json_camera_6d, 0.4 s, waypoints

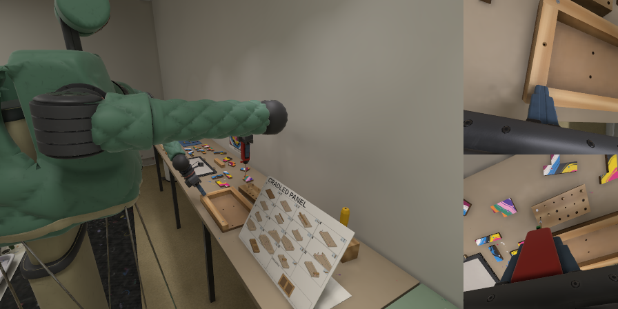R 77 -6 1363, 3 94 35, 33 32 -89, 42. L -152 209 1318, 53 80 28, 37 7 -92, 0. Base. Camera 1515, -3 -93 -36
{"right": {"position": [0.077, -0.006, 1.363], "rotation": [0.944, -0.139, 0.299, 0.329, 0.324, -0.887], "gripper": 0.042}, "left": {"position": [-0.152, 0.209, 1.318], "rotation": [0.761, -0.594, 0.261, 0.373, 0.071, -0.925], "gripper": 0.000}, "base": [0.000, 0.000, 0.000]}

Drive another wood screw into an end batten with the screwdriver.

{"right": {"position": [0.009, -0.012, 1.325], "rotation": [0.944, -0.140, 0.299, 0.329, 0.324, -0.887], "gripper": 0.032}, "left": {"position": [-0.152, 0.215, 1.321], "rotation": [0.763, -0.590, 0.264, 0.376, 0.073, -0.924], "gripper": 0.000}, "base": [0.000, 0.000, 0.000]}
